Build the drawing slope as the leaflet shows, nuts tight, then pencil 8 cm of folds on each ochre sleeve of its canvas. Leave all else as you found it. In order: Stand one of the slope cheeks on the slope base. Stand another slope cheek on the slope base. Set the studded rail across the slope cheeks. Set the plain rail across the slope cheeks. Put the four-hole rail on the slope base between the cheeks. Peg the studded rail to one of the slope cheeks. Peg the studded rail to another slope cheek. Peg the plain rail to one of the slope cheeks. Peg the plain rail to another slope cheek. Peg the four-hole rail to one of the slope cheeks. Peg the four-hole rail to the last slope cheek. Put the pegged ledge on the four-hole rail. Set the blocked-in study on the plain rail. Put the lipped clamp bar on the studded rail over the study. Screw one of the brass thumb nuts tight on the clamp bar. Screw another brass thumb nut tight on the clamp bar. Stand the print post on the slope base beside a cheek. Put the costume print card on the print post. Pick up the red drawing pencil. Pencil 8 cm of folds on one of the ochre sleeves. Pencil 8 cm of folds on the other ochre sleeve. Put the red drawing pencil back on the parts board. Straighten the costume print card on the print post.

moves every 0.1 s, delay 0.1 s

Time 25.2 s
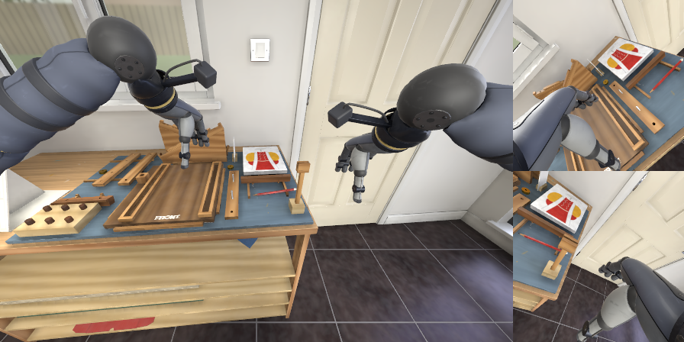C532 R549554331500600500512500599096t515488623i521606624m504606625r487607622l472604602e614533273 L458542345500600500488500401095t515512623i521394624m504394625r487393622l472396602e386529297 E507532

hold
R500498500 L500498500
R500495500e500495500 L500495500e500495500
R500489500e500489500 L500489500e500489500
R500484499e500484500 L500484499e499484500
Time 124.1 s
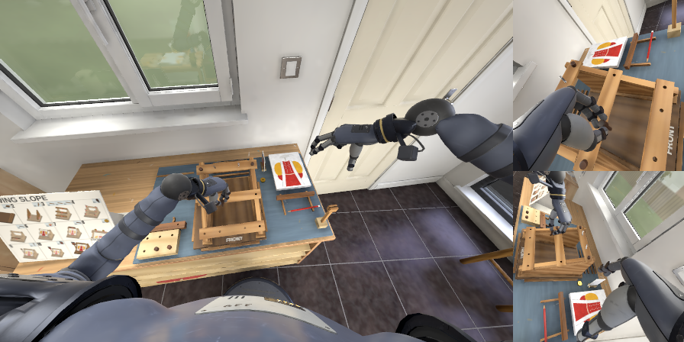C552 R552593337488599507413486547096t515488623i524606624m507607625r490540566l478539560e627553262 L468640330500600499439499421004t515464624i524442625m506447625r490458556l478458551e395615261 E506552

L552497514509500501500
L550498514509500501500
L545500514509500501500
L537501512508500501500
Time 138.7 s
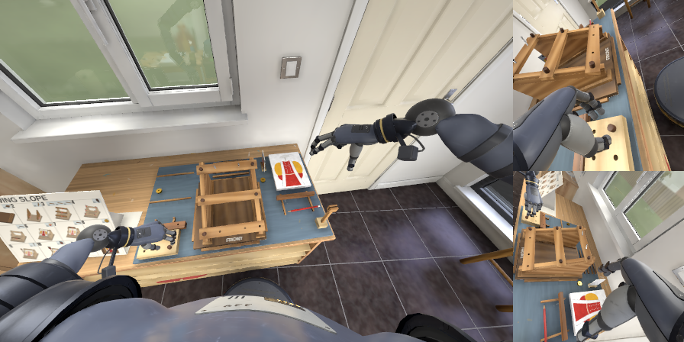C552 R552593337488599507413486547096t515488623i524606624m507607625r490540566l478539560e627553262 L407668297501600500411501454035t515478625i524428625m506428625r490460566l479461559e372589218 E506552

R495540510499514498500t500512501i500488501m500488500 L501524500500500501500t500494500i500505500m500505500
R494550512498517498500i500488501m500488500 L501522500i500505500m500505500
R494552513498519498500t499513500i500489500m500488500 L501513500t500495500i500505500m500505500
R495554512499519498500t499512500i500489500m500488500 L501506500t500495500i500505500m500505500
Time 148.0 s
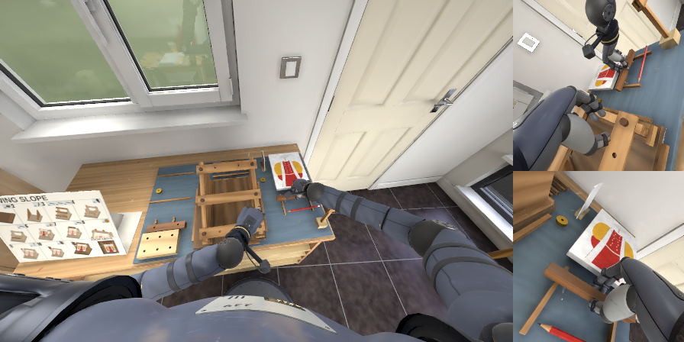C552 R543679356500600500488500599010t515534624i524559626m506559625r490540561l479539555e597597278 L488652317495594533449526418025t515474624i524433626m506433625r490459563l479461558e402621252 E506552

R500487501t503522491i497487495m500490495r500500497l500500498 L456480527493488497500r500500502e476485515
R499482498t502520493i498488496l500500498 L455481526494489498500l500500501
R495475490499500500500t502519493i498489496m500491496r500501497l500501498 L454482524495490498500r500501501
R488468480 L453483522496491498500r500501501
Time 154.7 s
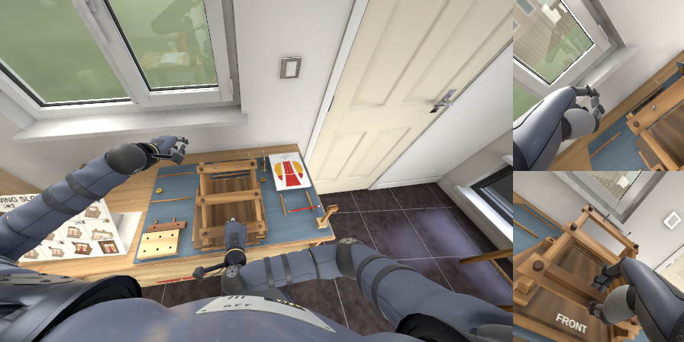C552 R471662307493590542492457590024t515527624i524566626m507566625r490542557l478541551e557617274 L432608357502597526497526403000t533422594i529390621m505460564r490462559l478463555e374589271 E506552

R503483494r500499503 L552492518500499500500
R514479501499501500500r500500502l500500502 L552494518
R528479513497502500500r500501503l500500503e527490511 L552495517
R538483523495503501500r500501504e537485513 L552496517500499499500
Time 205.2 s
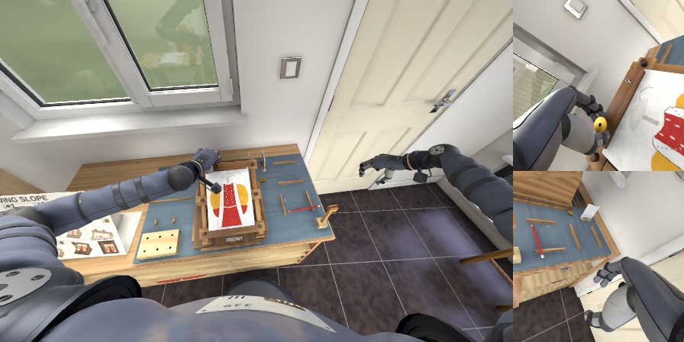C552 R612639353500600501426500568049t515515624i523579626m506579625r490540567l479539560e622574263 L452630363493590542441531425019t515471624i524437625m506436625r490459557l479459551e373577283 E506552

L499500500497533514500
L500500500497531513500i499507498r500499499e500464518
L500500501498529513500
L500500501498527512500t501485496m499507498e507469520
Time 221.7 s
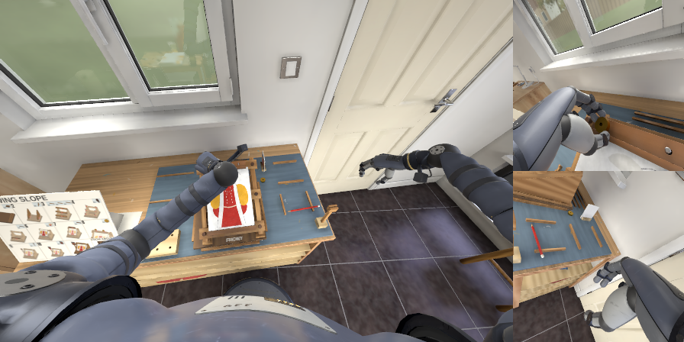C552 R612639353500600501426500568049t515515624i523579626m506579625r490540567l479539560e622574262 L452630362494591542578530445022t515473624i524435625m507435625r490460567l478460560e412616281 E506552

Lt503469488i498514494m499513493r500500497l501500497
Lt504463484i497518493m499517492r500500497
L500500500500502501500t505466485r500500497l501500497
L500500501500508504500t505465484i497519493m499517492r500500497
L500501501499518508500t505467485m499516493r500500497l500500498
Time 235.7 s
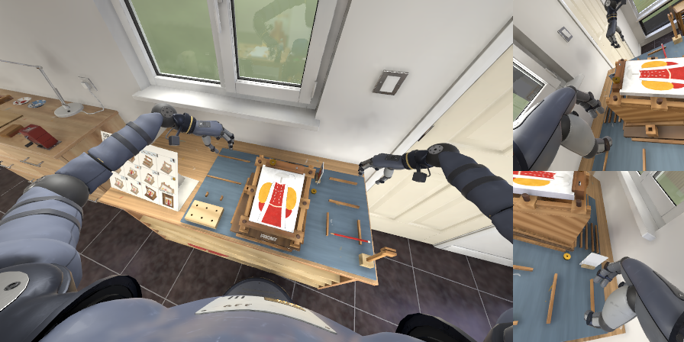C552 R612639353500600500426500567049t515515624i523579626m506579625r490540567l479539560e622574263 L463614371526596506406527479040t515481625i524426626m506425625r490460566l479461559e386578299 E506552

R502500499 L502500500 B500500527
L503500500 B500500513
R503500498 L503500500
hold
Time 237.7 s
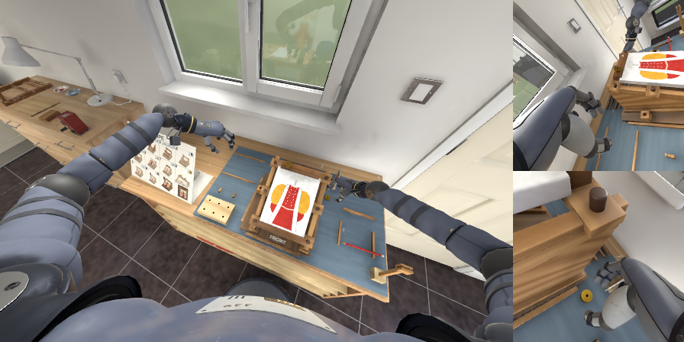C552 R585672354484599499490500600049t515515624i523579626m506579625r490540567l479539560e614590262 L463614371526596506406526479040t515481625i524426626m506425625r490460566l479461559e387579299 E506552

hold
R501499500
R500499500500500500500
hold
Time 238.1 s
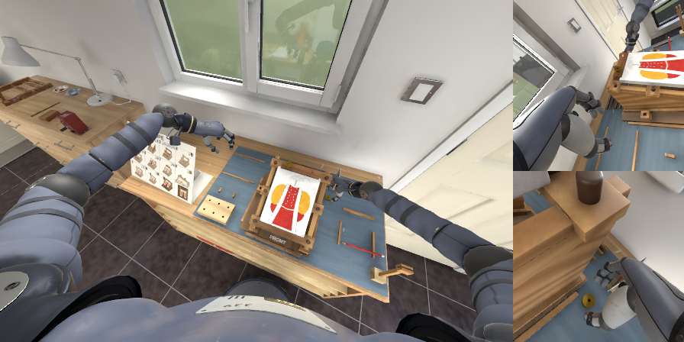C552 R584674355483599499496500600049t515515624i523579626m506579625r490540567l479539560e613592263 L463614371526596506406526479040t515481625i524426626m506425625r490460566l479461559e387579299 E506552

R500502500t500504500i500496500m500496500
R500513500t500512500i500488500m500488500e496502505
R499523499t500512500i500488500m500488500
R500520500t500511500i500488500m500488500
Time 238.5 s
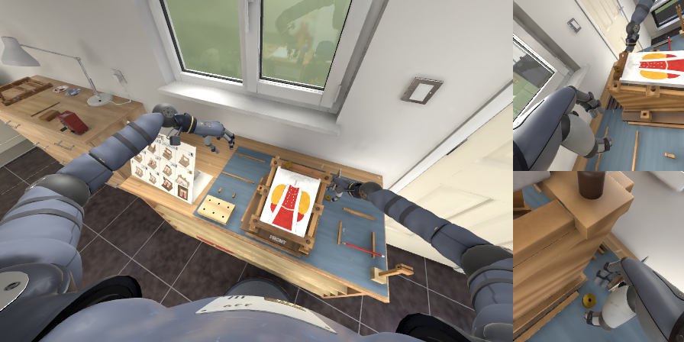C552 R584678355483599499496500600035t515521624i523571626m506572625r490540567l479539560e611593264 L463614371526596506406526479040t515481625i524426626m506425625r490460566l479461559e387579299 E506552

R500514500t500503500i500494500m500495500
R500506500t500503500m500496500
Rt501506499i500497499m500498499r500500499l500500499
Rt502518494i499492497m500493497r500500497l500500497
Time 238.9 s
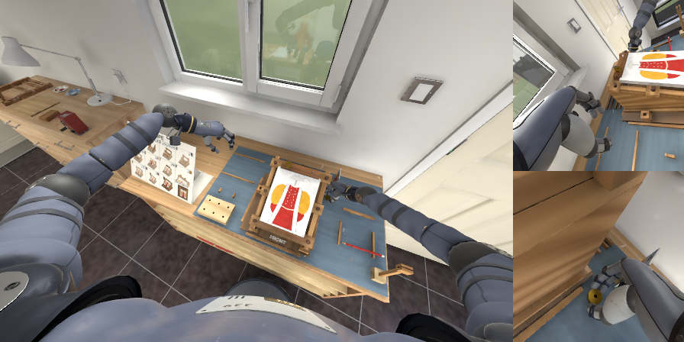C552 R584683355483599500496500600022t514527625i524564626m506564625r490540567l479539560e609594265 L463614371526596506406526479040t515481625i524426626m506425625r490460566l479461559e387579299 E506552

Rt503526490i498487495m500489495
Rt502521493i498489496m500491496r500500497l501500497
Ri498487497m499490497r500500497l501500498
Rt502519494m499491497r500500497l501500498
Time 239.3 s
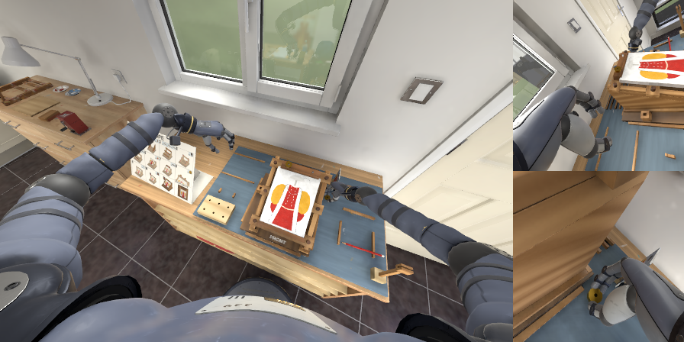C552 R584683355483599499496500600019t515530624i524564625m506563624r490540563l479539557e609594265 L463614371526596506406526479040t515481625i524426626m506425625r490460566l479461559e387579299 E506552

Rt502518495i499488497r500500497l500500498
R500499500t502515496i499490497m500493498r500500497l500500498
R500496500t502513497i499492497m500495498l500500498
R500490500t502511498i498493498m500496499r500501497l500501498
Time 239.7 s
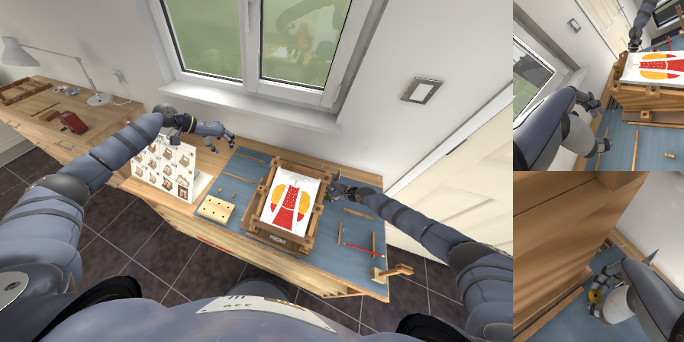C552 R584683355483599499496500600019t515529624i524563626m506562625r490540560l479540554e610594265 L463614371526596506406526479040t515481625i524426626m506425625r490460566l479461559e387579299 E506552

R500484499501498500500t502509498i499494498m500497499l500501498
R501472496501493496500t501508498i499495498m500498499
R503461491502488492500t501507498r500501499l500501499
R503455485504486490500t501506498i499496499r500502499
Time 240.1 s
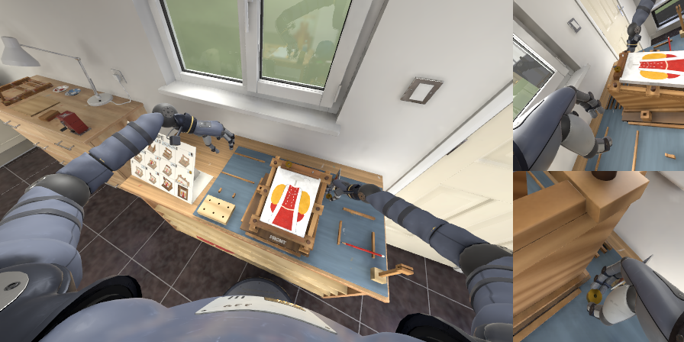C552 R584673354487599499489499599020t515528624i524563625m506563625r490541557l478541552e616588261 L463614371526596506406526479040t515481625i524426626m506425625r490460566l479461559e387579299 E506552

R503454481504485489500t501508498i499495499
R502452479504485490500t501512497i499493499m500496499r499501500
R500452477504484490500t502514496i499492497m500495498r499501500
R495452478504484491500
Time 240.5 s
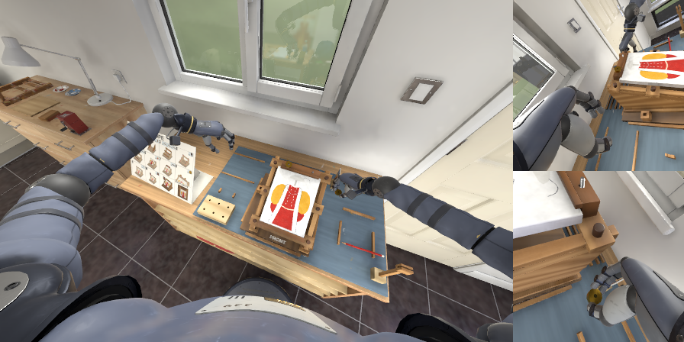C552 R586653346503600505467496594020t515528624i524563626m506563625r490542557l478541551e626576252 L463614371526596506406526479040t515481625i524426626m506425625r490460566l479461559e387579299 E506552

R489454482504484491500i498492497r500501499
R478460490504483491500
R468468498504483492500t501515496i498490498m500494498
R463477506505483493500t501516496e496500516
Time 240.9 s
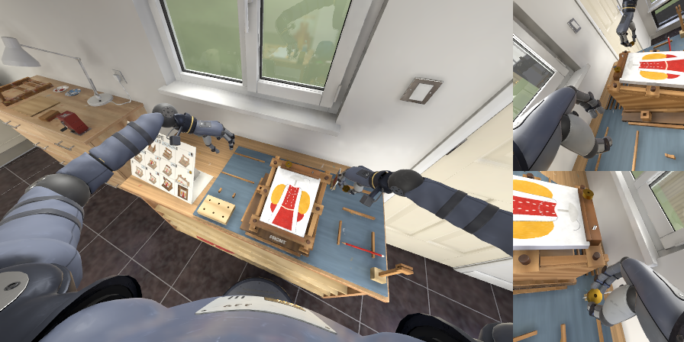C552 R579634340515598514444496583019t515529624i523564625m506562625r490543556l478541551e628569249 L463614371526596506406526479040t515481625i524426626m506425625r490460566l479461559e387579299 E506552

R463484510505483493500e492504523
R464488511505484493500t502515496e491505524
R466490510505483494500t502512497i499492497m500495498e490506523
R469490510506483494500t501510498i499493498m500496499
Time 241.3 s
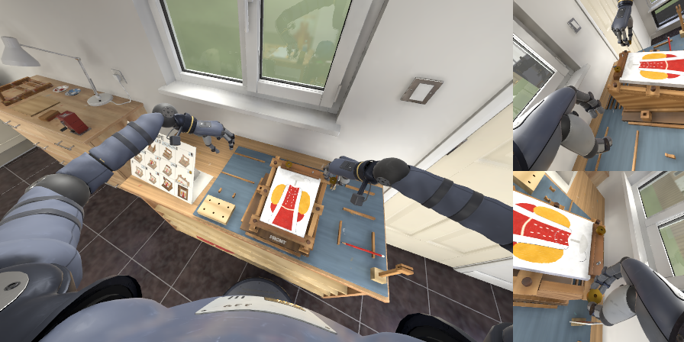C552 R564627344520594526425498566019t515529624i524563626m506562625r490543556l478541551e625571259 L463614371526596506406526479040t515481625i524426626m506425625r490460566l479461559e387579299 E506552

R471491509506483494500t501509498m500497499
R474495510506483495500t501508498i499494498
R478499510506484497500t501508498m500498499
R487500506504490498500t501507498i499495498r500499501
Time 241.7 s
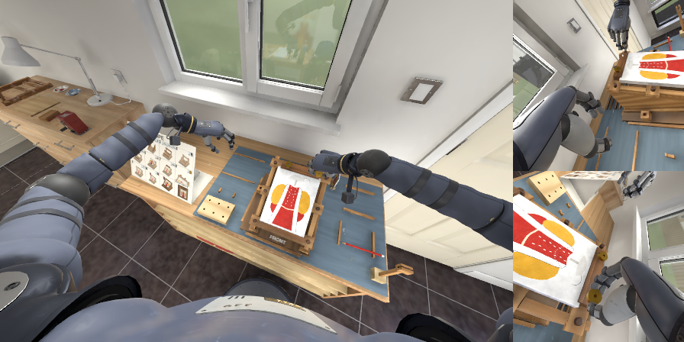C552 R552624349520590540410500544020t515528624i524563626m506562625r490543556l478541551e621572267 L463614371526596506406526479040t515481625i524426626m506425625r490460566l479461559e387579299 E506552

Ri499495499l501500501
Rt501509498i499494499m500497499
Rt501512497i499493498m500496499
Ri499492498r500501499l500500499
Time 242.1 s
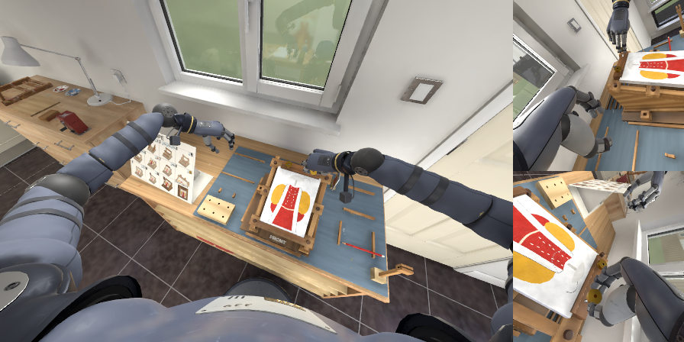C552 R550624350518588543408500539020t515528624i524563626m506563625r490542557l479541552e620573267 L463614371526596506406526479040t515481625i524426626m506425625r490460566l479461559e387579299 E506552

hold
R501503502t502510498i499493498
R502510505501499501500i499494498m500497499
R502512506t502509498
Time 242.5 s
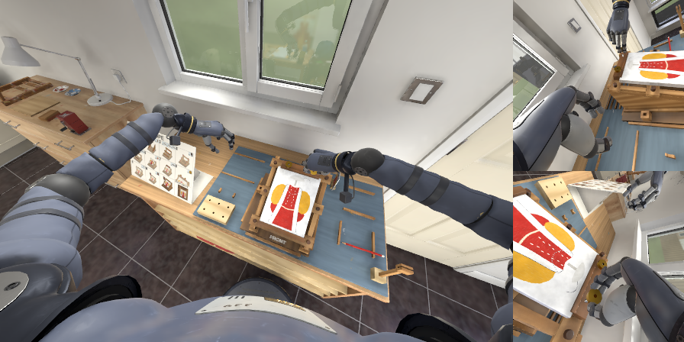C552 R550625351518588543408500539020t515528624i524563626m506562625r490543556l478541551e620573267 L463614371526596506406526479040t515481625i524426626m506425625r490460566l479461559e387579299 E506552

R502508505t501508498m500498499
R502503504
R502500504t501507498i499495498r500500501l500500501
R501498504497500501500t501508498
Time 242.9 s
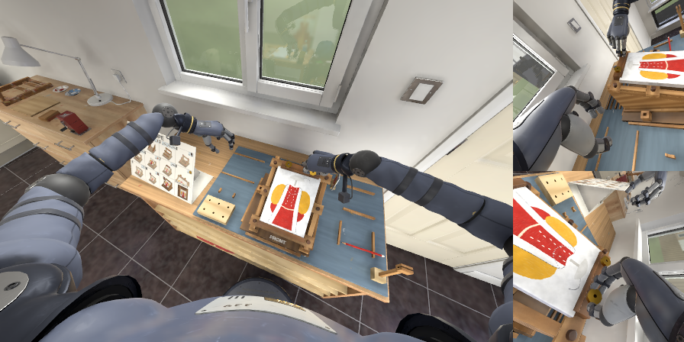C552 R551628353517588544408499538020t515527624i524563626m506562625r490543556l478541551e619574268 L463614371526596506406526479040t515481625i524426626m506425625r490460566l479461559e387579299 E506552

R501499503491500503500t501510498i499494499
R501500503488500505500t501513497i499492498m500496498r500500499
R502500503487500506500t501514496m500495498l500500499
R501500502489500505500t501512497
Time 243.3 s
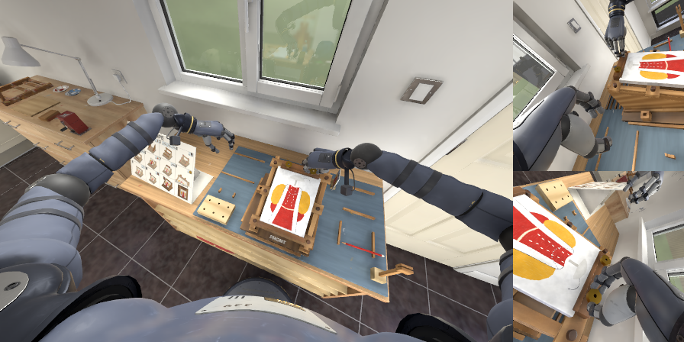C552 R551628354513593534408499538020t515528624i524563626m506562625r490543557l478541552e618573271 L463614371526596506406526479040t515481625i524426626m506425625r490460566l479461559e387579299 E506552

Rt501511498m500496499
Rt501510498m500497499
Rt501510498i498493498
Rt501509498i498494499m500498500
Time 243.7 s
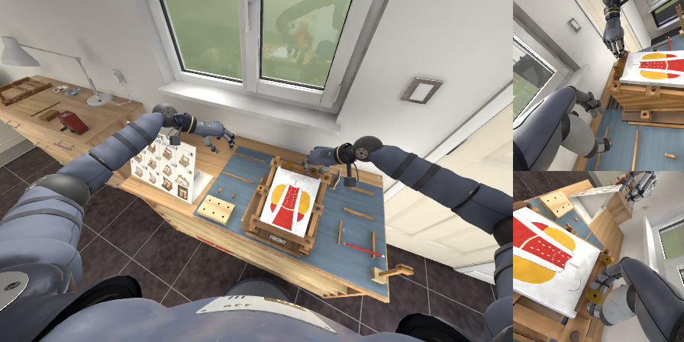C552 R551629354509596525408499538020t515528625i524563626m506562625r490543556l478541551e617572273 L463614371526596506406526479040t515481625i524426626m506425625r490460566l479461559e387579299 E506552

R500500500t501507499i499495499m500499500l501500501
R500501501t501506499r500500501
R500502501t501505499i500496499m500500499r500499502l501499502
Rt500504499r500499503l501499503
Ri499497499r500499503
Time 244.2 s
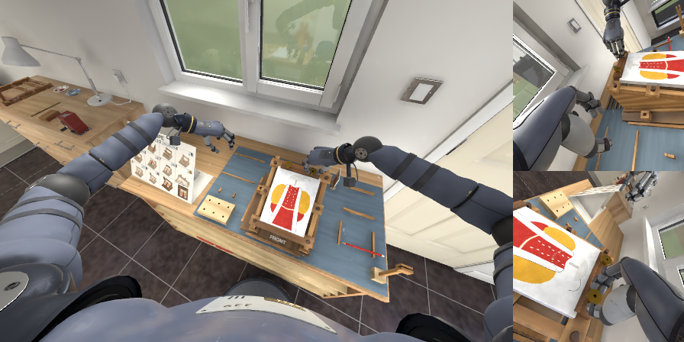C552 R551629355509596525408499538021t515527625i524563626m506563625r490542558l479541553e617573273 L463614371526596507406526479040t515481625i524426626m506425625r490460566l479461559e387579299 E506552

Rr500499503l500499503
Rt501507499i499496499
Rt500503499i500498499r499500500l500500501
R501500500t501500500i501500500r500501498l500501499
Rt500498500i500501500m500502500
Rt500497500i500503500m500503500
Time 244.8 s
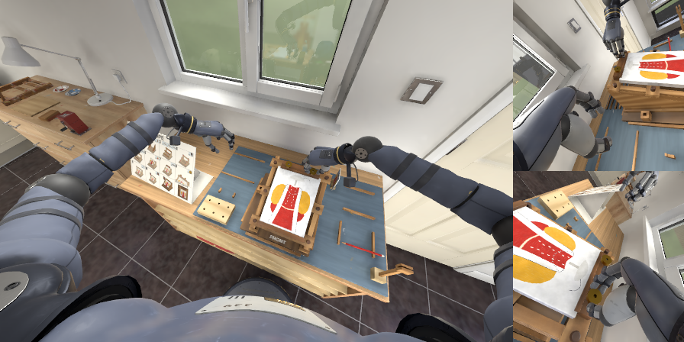C552 R551629355509596525408499538022t515526625i525564626m506563625r490542560l478540555e617573273 L463614371526596506406526479040t515481625i524426626m506425625r490460566l479461559e387579299 E506552

R500500500502500499500t500496500i499504500m500504500
R500501498506500497500t500493500i500510500m500508500r500499502l501499501
R500501497509501496500t500496500i500508500r500498503l501499503
R499500496510501495500m500505501r500499505l501498503
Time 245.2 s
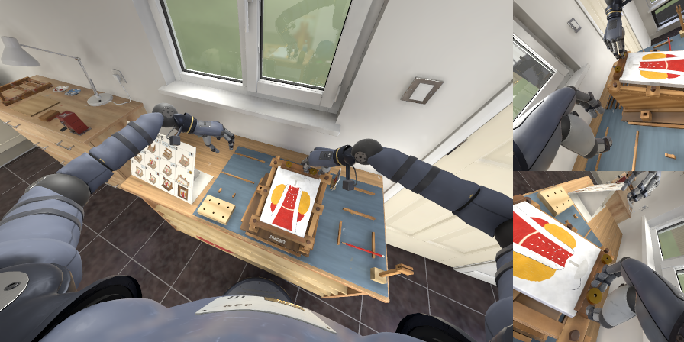C552 R552629354513594532408499539036t515520625i524573626m506571625r491541561l479540556e618573271 L463614371526596506406526479040t515481625i524426626m506425625r490460566l479461559e387579299 E506552

R499499497508496495500r500499504
R500501499502489494500i499500500l500500502e500493504
R500501501497479490500m500501500r500500502e496485515
R500500502494467486500
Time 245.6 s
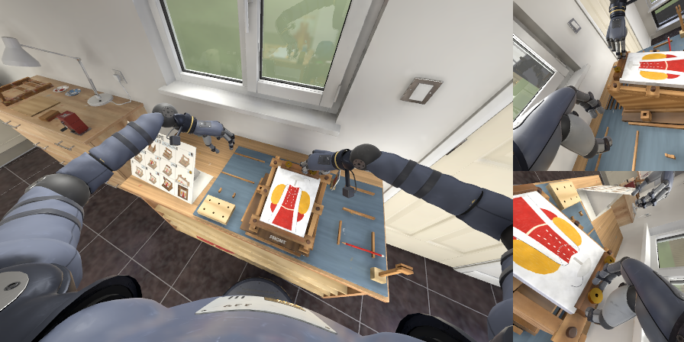C552 R552629354517591539404506528038t515520625i524574626m506573626r491540565l479539558e619572271 L463614371526596507406526479040t515481625i524426626m506425625r490460566l479461559e387579299 E506552

R500500501492459483500l500500501
R499500500492456481500
R499499500492454480500
R499499499491453480500e468488536
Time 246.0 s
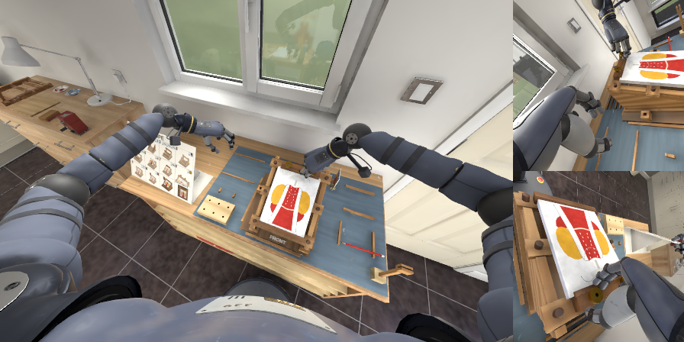C552 R552629354516590540416534458039t515520625i523574626m506574626r491540566l479539560e609566286 L463614371526596506406526479040t515481625i524426626m506425625r490460566l479461559e387579299 E506552

R499499500491453479500
R500499500491454479500
R500500500491454479500e465488527
R500500500492453479500e467483524
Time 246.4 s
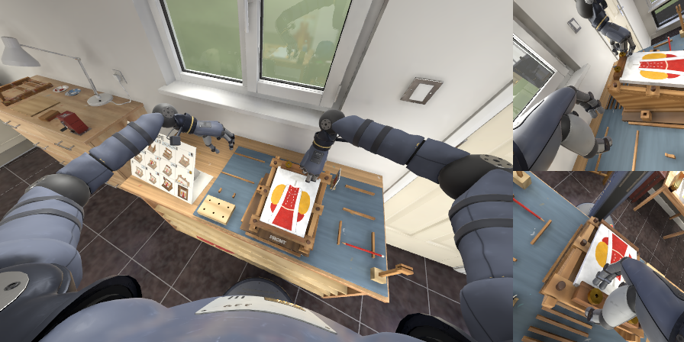C552 R552629354516591539476542412039t515520625i523574626m506574626r491540566l479539560e595561299 L463614371526596506406526479040t515481625i524426626m506425625r490460566l479461559e387579299 E506552

R500499500492453479500
R500499500492454479500
R500500500492454479500e476490512
R500500500492454479500
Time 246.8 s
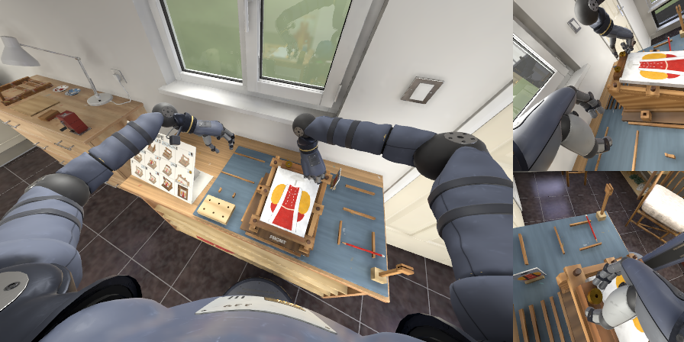C552 R552629354516591539542530414039t515520625i523574626m506574626r491540566l479539560e586556305 L463614371526596506406526479040t515481625i524426626m506425625r490460566l479461559e387578299 E506552

R500500499493461482500
R500500499496479490500
R500500500
hold
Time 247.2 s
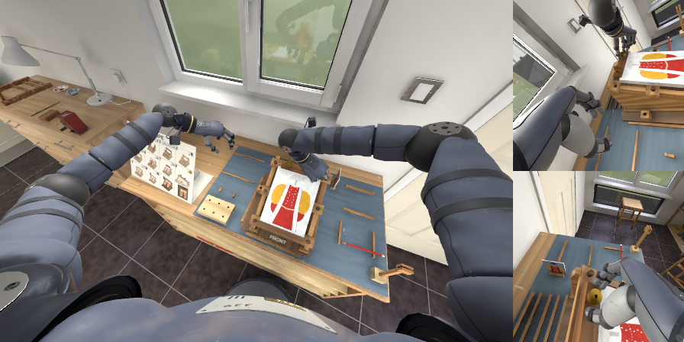C552 R552629354517591539580510441039t515520625i523574626m506574626r491540566l479539560e580553308 L463614371526596506406526479040t515481625i524426626m506425625r490460566l479461559e387578299 E506552

hold
Rt500508500i500493500m500493500
R500501500t500511500m500489500
Rt500506500i500493500m500494500
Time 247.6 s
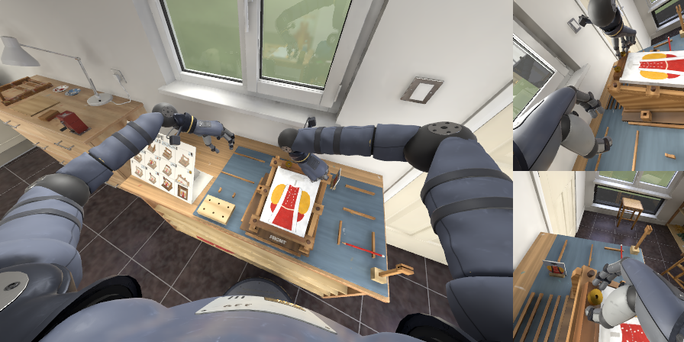C552 R552629354517591539580511441027t515526625i523569626m506568626r491540566l479539560e580553308 L463614371526596506406526479040t515481625i524426626m506425625r490460566l479461559e387578299 E506552

Rt500502500i500494500m500495500
Rt501506498i500496499m500498499l500500499
Rt501512497i500495498m500495498r500500497l501500497
Rt501509497i500498498m500497498
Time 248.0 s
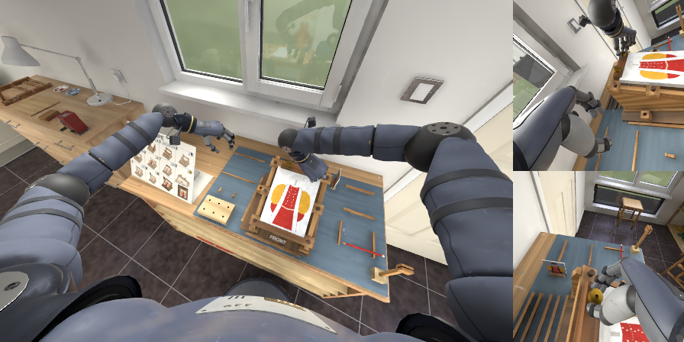C552 R552629354517591539580511441021t515528624i523564625m506564625r491540565l479539558e579553308 L463614371526596506406526479040t515481625i524426626m506425625r490460566l479461559e387578299 E506552

Rt500510497i500497499m500497498
Rt501512497i499496499m500495498r499500497l501500497
R500500499501503501500t501515496i499494498m499493497
R500500499502510504500t501517495i499493498m499492497r500500497
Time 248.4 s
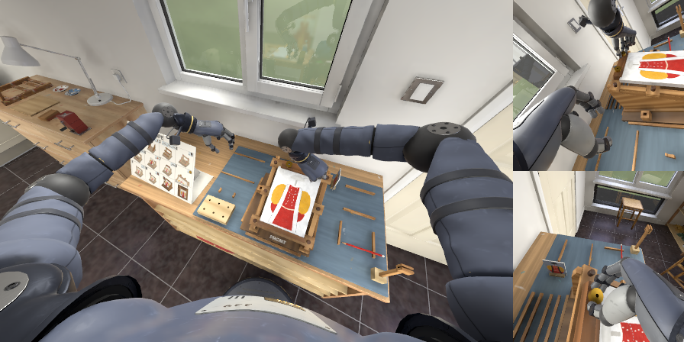C552 R552629354517590539579512439020t515529624i523564625m506565625r490540561l479539555e580553308 L463614371526596506406526479040t515481625i524426626m506425625r490460566l479461559e387578299 E506552

R501500500505525511500t501517495i499492498m499491497r500501497l500500498e507504497
R501501500507539517500
R500501500508545520500t502518495i499492498m500490497r500501497l500501498
R500500499508547521500t503520494m500490496e524509488
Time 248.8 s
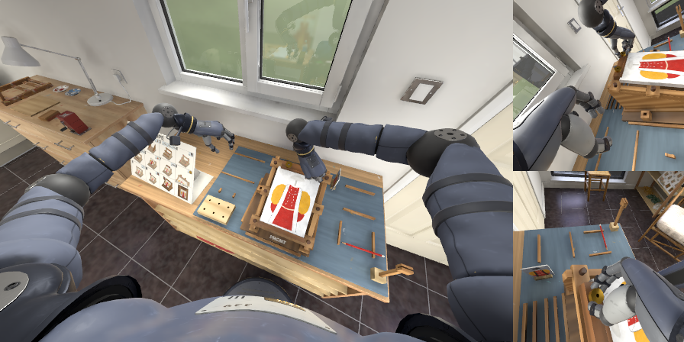C552 R552630354517590539534532412019t515530624i524563625m506564625r490541558l479539553e585557306 L463614371526596506406526479040t515481625i524426626m506425625r490460566l479461559e387579299 E506552

R500500499509547521500r500501498l500501499
R500501500509547521500t502518494l500501499
R500500500509547521500t502516495i499493498m500491497r499501499
R500500500509547521500t501515496i499494498m500492497r499501499l500501499e535509473
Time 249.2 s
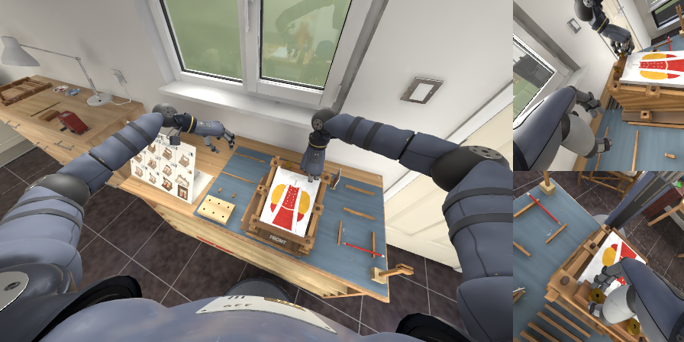C552 R552629354517590539457542420019t515530624i524563625m506564625r490542557l479541551e598562297 L463614371526596506406526479040t515481625i524426626m506425625r490460566l479461559e387579299 E506552

R500500500509546521500t501514496m500493497
R500500500509546521500t501513496i498495498r500501499l500501500
R500500500509547521500
R500500501509547520500e527506466
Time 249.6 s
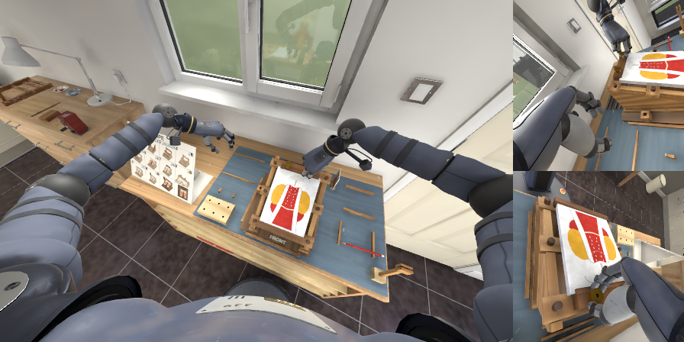C552 R552630354517591539407527477019t515530624i523563625m507565625r490543556l478542551e612566283 L463614371526596506406526479040t515481625i524426626m506425625r490460566l479461559e387579299 E506552

R500500501508544520500t502515496i499494498m499492497
R499500500508541519500t502517495i499492498m499490497e515523467
R500500500507540517500t502518495e507538467
R500500500507538516500
